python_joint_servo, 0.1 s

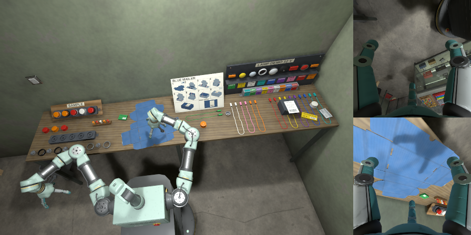R joints 103 23 -85 83 -115 104 111, 582 -61 980, 17 19 -97, -13 98 17, 142, tips 0 -83 146, 73 42 145, -73 42 145. L joints 106 24 66 110 -66 -125 -5, 164 588 997, 0 0 -100, 0 -100 0, 142, tips 0 82 146, 72 -42 146, -73 -42 145. Torso joints 246. Base. Camera -188 -295 2238, 55 4 -83, -9 -99 -10
right.servo_j([1.796, 0.403, -1.488, 1.441, -2.015, 1.819, 1.943])
right.gripper.move(0.142)
right.move_thumb(0.000, -0.083, 0.146)
right.move_index(0.073, 0.042, 0.145)
right.move_middle(-0.073, 0.042, 0.145)
left.servo_j([1.859, 0.414, 1.149, 1.927, -1.161, -2.184, -0.093])
left.gripper.move(0.142)
left.move_thumb(0.000, 0.082, 0.146)
left.move_index(0.072, -0.042, 0.146)
left.move_middle(-0.073, -0.042, 0.145)
torso.move(0.246)
base.move(0.000, 0.000, 0.000)

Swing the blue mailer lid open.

right.servo_j([1.755, 0.434, -1.473, 1.387, -2.020, 1.744, 1.861])
right.move_thumb(0.000, -0.085, 0.145)
right.move_index(0.072, 0.042, 0.146)
right.move_middle(-0.072, 0.041, 0.146)
left.gripper.move(0.138)
left.move_thumb(0.000, 0.075, 0.147)
left.move_index(0.068, -0.039, 0.147)
left.move_middle(-0.065, -0.038, 0.147)
